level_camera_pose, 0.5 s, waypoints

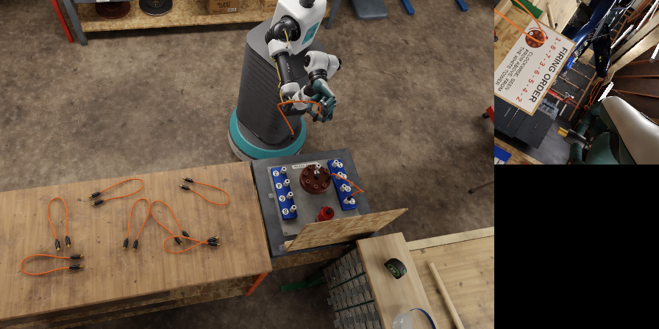R 341 1046 719, -50 18 -85, 86 1 -51, 2, tips 17 35 106, 18 60 108, 6 45 62, -10 43 56, -22 42 51. Base. Camera 2387, 9 89 45, 100 -10 0
R585762430450518415586501449002t500500500i500500500m500500500r500500500l500500500 B500500500

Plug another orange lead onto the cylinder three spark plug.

R585761430450518415586501449000t503526482i508468469m500499501r500499500l501500501 B443572608
